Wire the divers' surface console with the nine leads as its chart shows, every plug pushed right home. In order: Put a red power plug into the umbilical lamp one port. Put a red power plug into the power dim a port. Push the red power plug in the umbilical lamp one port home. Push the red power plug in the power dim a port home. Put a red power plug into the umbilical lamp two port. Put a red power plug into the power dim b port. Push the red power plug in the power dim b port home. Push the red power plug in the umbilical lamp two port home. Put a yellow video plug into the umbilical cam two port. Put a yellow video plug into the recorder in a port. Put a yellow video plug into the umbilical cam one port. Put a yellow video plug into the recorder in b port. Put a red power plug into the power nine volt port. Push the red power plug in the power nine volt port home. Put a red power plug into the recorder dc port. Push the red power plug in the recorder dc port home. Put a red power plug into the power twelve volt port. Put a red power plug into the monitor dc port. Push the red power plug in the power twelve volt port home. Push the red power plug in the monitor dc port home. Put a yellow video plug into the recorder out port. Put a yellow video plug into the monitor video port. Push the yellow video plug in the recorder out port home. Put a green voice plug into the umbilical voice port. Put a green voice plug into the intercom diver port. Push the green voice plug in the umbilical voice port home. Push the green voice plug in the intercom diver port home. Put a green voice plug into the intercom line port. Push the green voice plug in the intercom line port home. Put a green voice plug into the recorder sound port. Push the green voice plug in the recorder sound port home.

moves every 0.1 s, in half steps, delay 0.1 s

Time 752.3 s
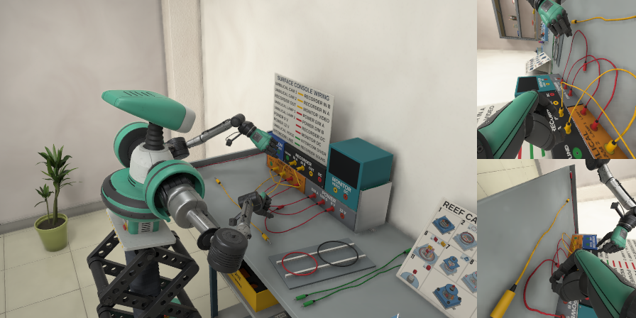C526 R529723590565572523467500594000t510541623i519549625m507543570r490540563l479540557e492679475 L539695666568568527464500593012t515472624i515434626m506457574r490460566l479461559e428698690

R507498523m500500501e512548521 L507498523 B491492500
R510498526t502501500i500502501e513548525 L508498527 B490491500
R508500529i500503501r500500501l500500501 L508500529 B489490500
R508498529m500500501 L508498529 B489489500
R508500529t502502499i500501500 L510500526 B489489500
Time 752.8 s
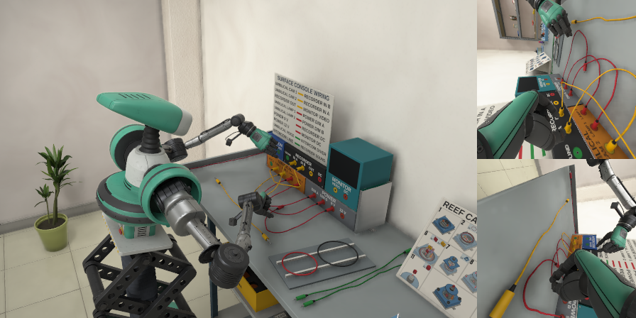C526 R529723590565572523467500594000t510541623i519550625m507543571r490540564l478540558e493692475 L539695666568568527464500593012t515472624i515434626m506457574r490460566l479461559e426697684

R510500526t502503499i500500499m499500500r500500499l501500499 L510498526 B489490500
R508500527t502502499i500501500m500500499 L510500526 B490491500
R505498524 L505500524 B491492500
R504498520 L504500520 B493493500
R504500513i500502500 L504500515 B495495500
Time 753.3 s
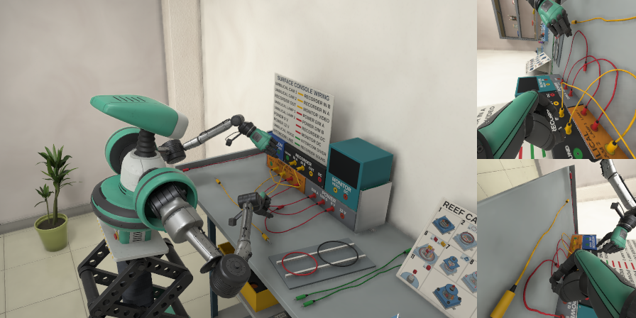C526 R529723590566572523467500594000t510541623i520548625m507543571r490540563l479540557e494700476 L539695666568568527464500593012t515472624i515434626m506457574r490460566l479461559e425696677

R505500509 B497497500
L502500506
Rm500500499
Rr500501499
Rl500500499
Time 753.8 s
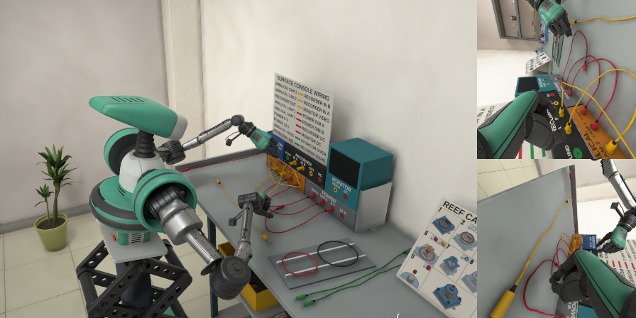C526 R529723590566572523467500594000t510541623i519548625m507543570r490541563l479540557e494701476 L539695666568568527464500593012t515472624i515434626m506457574r490460566l479461559e426696676

hold
hold
hold
hold
Ri501502500
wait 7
R501514498500508500500
R505530496500516500500
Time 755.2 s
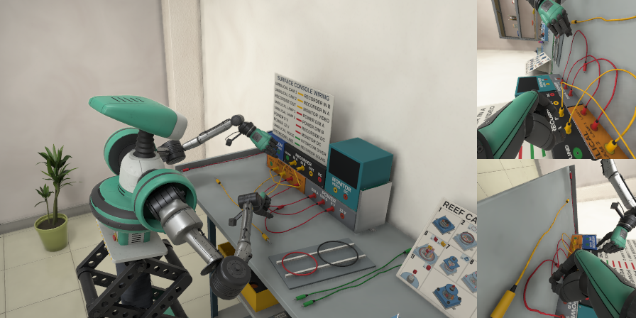C526 R530723590566572523468500595000t511541623i520548625m507543570r490541562l479540556e494701476 L539695666568568527464500593012t515472624i515434626m506457574r490460566l479461559e425696676

R505538495500520500500
R504538493500518500500
R506530490500512500500
R506520486
R506510477500506500500
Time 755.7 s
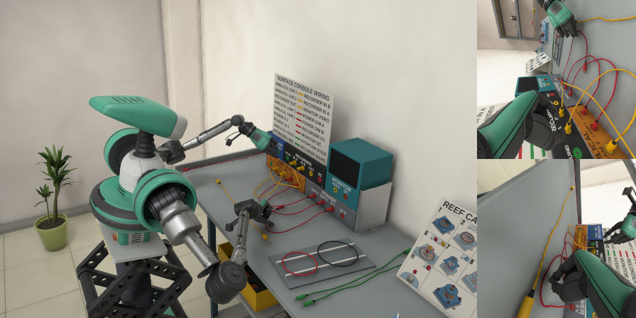C526 R531732588568572514481500598000t511541623i520548625m507543570r490541562l479540556e490706476 L539695666568568527464500593012t515472624i515434626m506457574r490460566l479461559e425696676

R508506471500508500500
R507504465498508501500i500503500
R508504462498510501500
R510504462500510500500t502504499i500499499
R512504461500510500500t503511498i500494497m500500499r500500499
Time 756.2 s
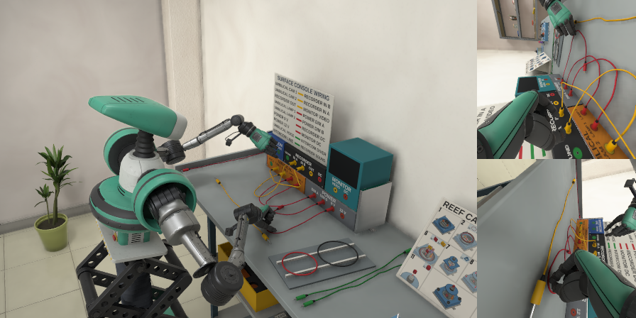C526 R533733580569572509488499599000t511541623i520548625m507543570r490541562l479540556e488700469 L539695666568568527464500593012t515472624i515434626m506457574r490460566l479461559e425696676

R512504461498510501500t504517496i501489495m500500497r500500497l500501498
R512504463498508501500t505517495i500488494
R512506461498508501500t505514496i498493496m500500497r500500497l500501498
R514504461498508501500i499496497m500500497r500501497l500501498
R514502461500506500500i501494497m500500497l500501498
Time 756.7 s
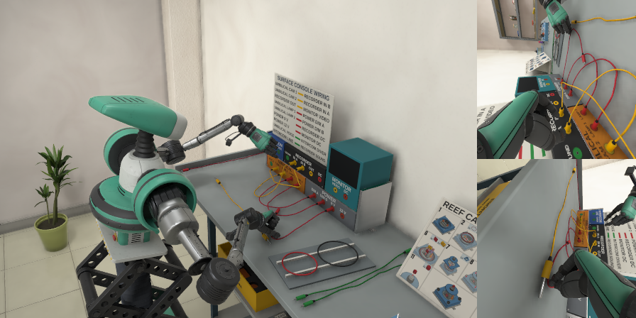C526 R536733570569572503495500600000t508548622i518541622m507544567r490541559l478541554e486690462 L539695666568568527464500593012t515472624i515434626m506457574r490460566l479461559e425696676

R512502461500506500500i500493496m500500497r499501498l500501498
R510502462498508501500t505509497i498494497m500500497r499501499
R509498466498508501500i500492496m500500497
R507490488t509510497r500501499
R503478512i501493497
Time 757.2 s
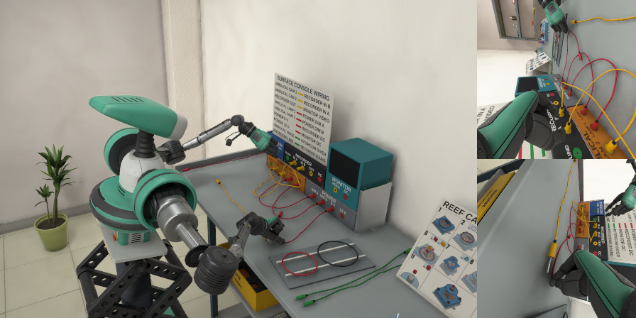C526 R539733561570572499501500600000t509550622i520541622m506546565r490543556l478542551e486677459 L539695666568568527464500593012t515472624i515434626m506457574r490460566l479461559e426696676

R506458521
R511444518t505494502i498509503m500499499
R512442513t506493503m500498503r500498504l501498503
R509452510m500498506r500498506l501498505
R506472507i500507502m500499507r500498507l501498506
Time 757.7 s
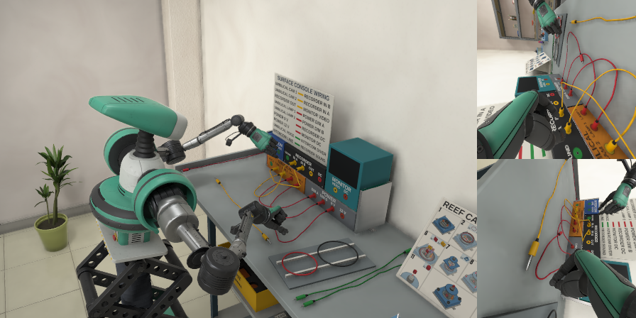C526 R541721566570572499501500600000t507547623i518544623m506544565r490542558l478541553e488682461 L539694666568568527464500593012t515472624i515434626m506457574r490460566l479461559e425696676

Rt506496501m500500506r500499505
Ri500507502m500500504r500500504l500499503
Rt505496501m500500503r500500502
hold
Ri500508503r500500501
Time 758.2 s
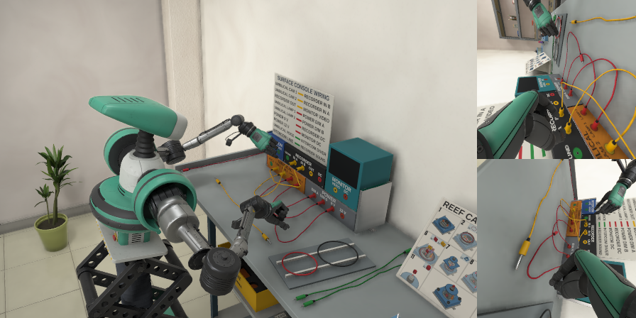C526 R542719566570572499501500600000t508546622i519544623m506544574r490540565l478539559e488682461 L539695666568568527464500593012t515472624i515434626m506457574r490460566l479461559e425696676

hold
Ri501508503
Rt504496501
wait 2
Rt503497501i501504501
Rt503498501i501503501r500500499
Rt503501500i501500500m500500498r500500498l501501499
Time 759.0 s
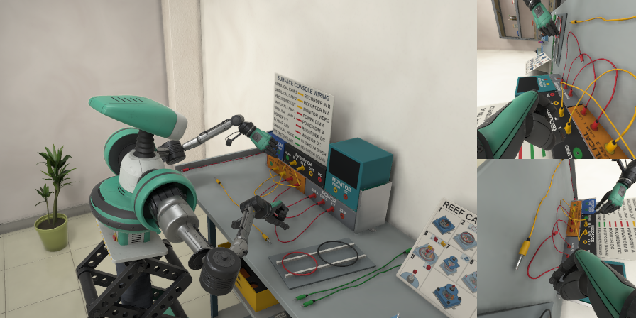C526 R542719566570572499501500600000t509546622i520547624m506544574r490540566l478539559e488682461 L539695666568568527464500593012t515472624i515434626m506457574r490460566l479461559e425696676

R509492502500494500500t502499501i501502501
R524478504502486499500t502491502i500508502m500500499r500500499
R523464506502478499500t502482502i499516502m500500502r500500501l500500501
R505456505502470499500t502482501i499519501r500500502
R491454511502466499500i499514499
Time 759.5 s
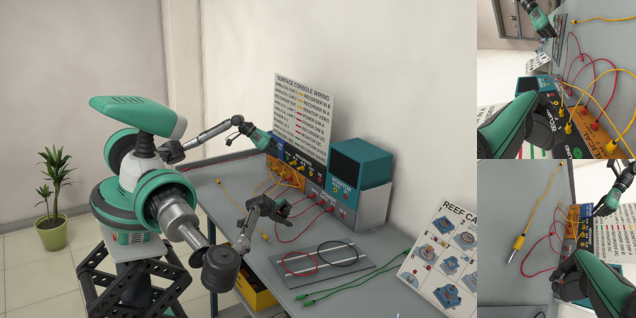C526 R545714567569572508489500599001t511534624i520557627m506544573r490540565l479540559e488676460 L539695666568568527464500593012t515472624i515434626m506457574r490460566l479461559e425696676

R488456522502466499500t502495500i499507499
R489462534502466501500i498501499
R493468541502464501500i498500500
R495470543502464499500t501500500
R495468543502464499500t501501500i498499500
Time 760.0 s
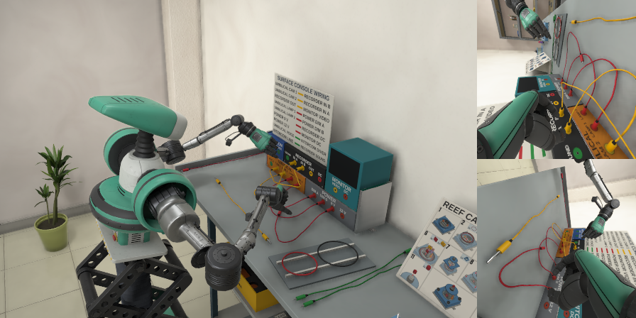C526 R543704576564571530459498591014t513526624i518567626m506544574r490540566l479539559e493685466 L539695666568568527464499593012t515472624i515434626m506457574r490460566l479461559e425696676

R496468545502464499500i498499500
R497472547504464499500
R497478547502464499500t501500501i498500500
R498484546502464499500
R500488550502464501500
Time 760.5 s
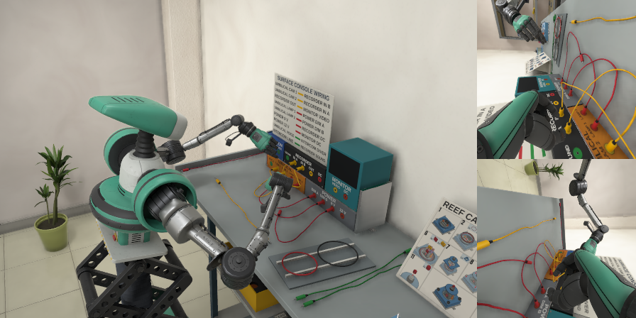C526 R542697588551570550432497573014t514527624i515567626m506544574r490540566l479539559e502695482 L539695666568568527464499593012t515472624i515434626m506457574r490460566l479461559e425696676

R500492552502466501500
R500496552502466499500
R500502552502466499500
R501512554502464501500
R501526554502466501500
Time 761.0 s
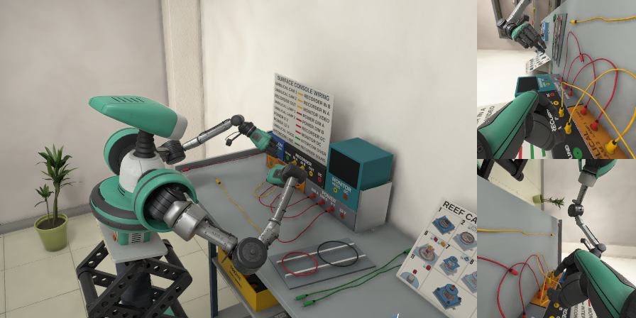C526 R541696603532569565412496547014t515527625i515567626m506544574r490540566l479539559e510698502 L539695666568568527464499593012t515472624i515434626m506457574r490460566l479461559e425696676

R500542544502472499500
R499556527502482499500
R499564513500492500500
R499568504
R500562500
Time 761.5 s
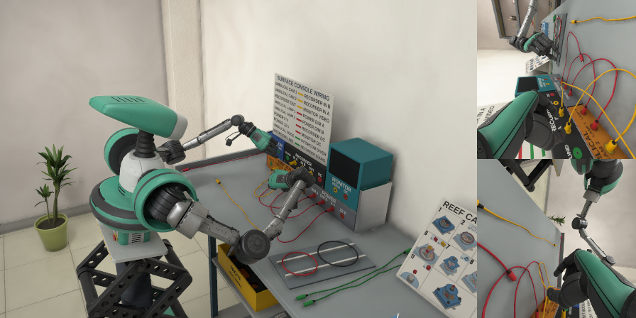C526 R541709611519568571405495530014t515527625i515567626m506544574r490540566l479539559e509703511 L539695666568568527464500593012t515472624i515434626m506457574r490460566l479461559e425696676

R499554498e491514490
R499536498
R499516498
hold
hold
